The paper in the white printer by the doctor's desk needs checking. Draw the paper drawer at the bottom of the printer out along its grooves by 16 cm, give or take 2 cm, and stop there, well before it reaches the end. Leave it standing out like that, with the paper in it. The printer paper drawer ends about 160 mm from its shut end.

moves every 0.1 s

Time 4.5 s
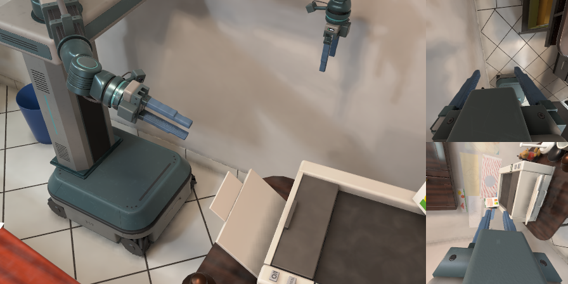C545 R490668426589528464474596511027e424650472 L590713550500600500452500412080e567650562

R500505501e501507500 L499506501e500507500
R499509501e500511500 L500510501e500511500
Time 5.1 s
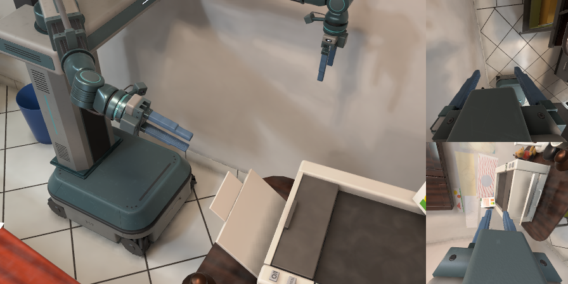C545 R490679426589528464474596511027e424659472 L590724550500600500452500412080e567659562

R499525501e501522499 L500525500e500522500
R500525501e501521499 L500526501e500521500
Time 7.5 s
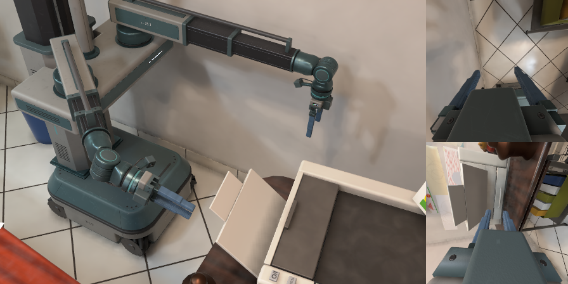C545 R490740426588530464472595511027e424719472 L590784550500600500452500412080e567719562

R500522501e501521500 L500526500e500521500
R500522501e501521500 L499526501e500521500
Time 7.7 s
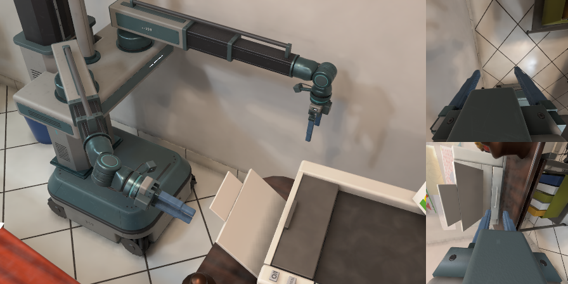C545 R490743426589529464473596511027e424724472 L590787550500600500452500412080e567724562

R499522501e501521500 L499526501e500521500
R499521501e500521500 L500524501e500521500
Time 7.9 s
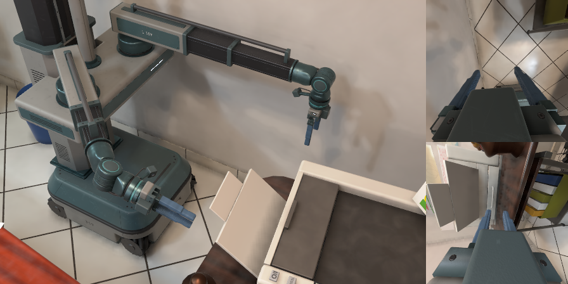C545 R490749426589529464473596511027e424729472 L590794550500600500452500412080e567729562

R499518500e500521500 L500522500e501521500
R500514500e500519500 L500517500e500519500
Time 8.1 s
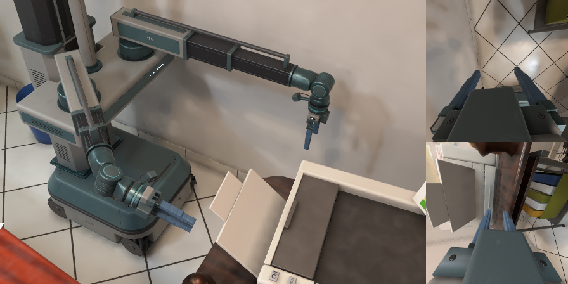C545 R490754426589528464474596511027e424734472 L590799550500600500452500412080e567734562

R500510501e500513500 L499511500e500513500
R499506501e500507501 L499505501e500507500
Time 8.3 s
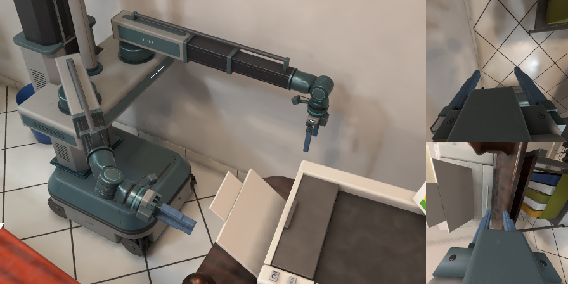C545 R490756426589528464474596510027e424738472 L590801550500600500452500412080e567738562

Re500503500 L500502501e500503500
L500499501
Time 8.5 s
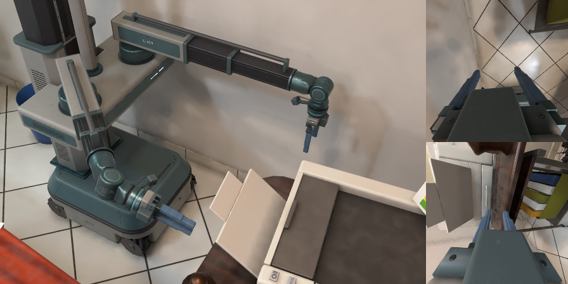C545 R490756426589528464474596510027e424738472 L590801550500600501452500412080e567738562

hold
hold
R502498500
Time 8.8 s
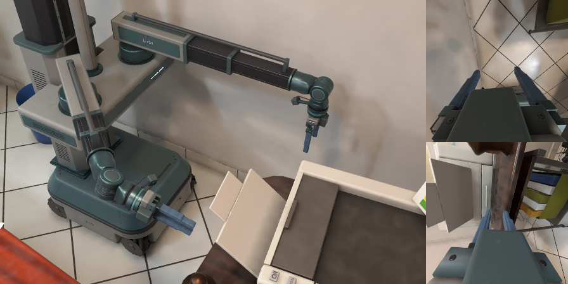C545 R490756426589528464474596510027e424738472 L590801550500600500452500412080e567738562

R513498497
R526499492
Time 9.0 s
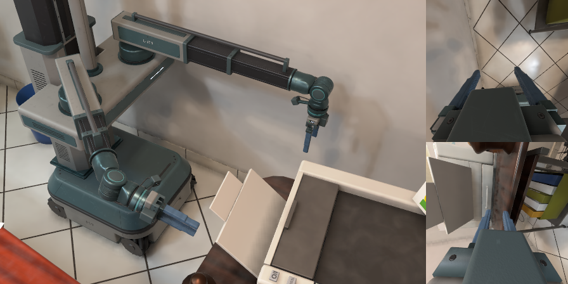C545 R494756425589528464474596510027e426738471 L590801550500600500452500412080e567738562

R537499488
R543498486
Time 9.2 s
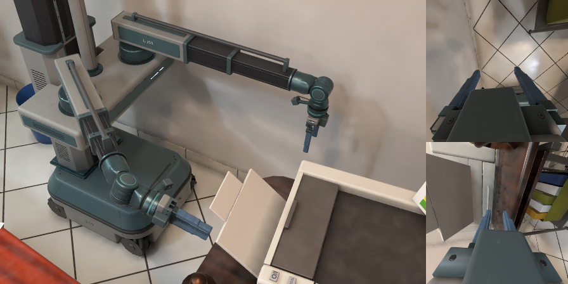C545 R500756423589528464474596510027e433738468 L590801550500600501452500412080e567738562

R545497486
R546498486
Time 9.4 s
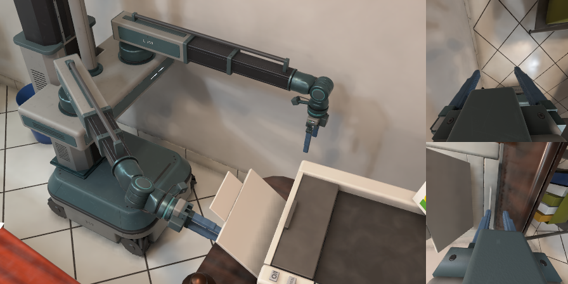C545 R513756419589528464474596510027e442738464 L590801550500600501452501412080e567738562

R546498486
R544497486
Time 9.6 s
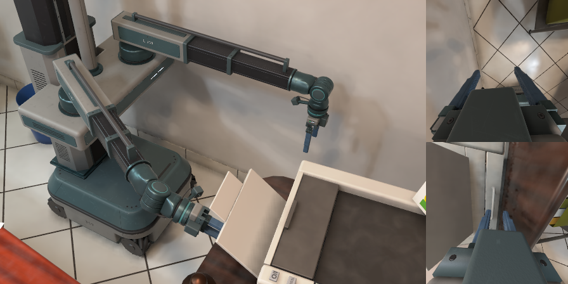C545 R521756416589528464474596510027e451738460 L590801550500600501452501412080e567738562

R536498488
R527500491500500501500
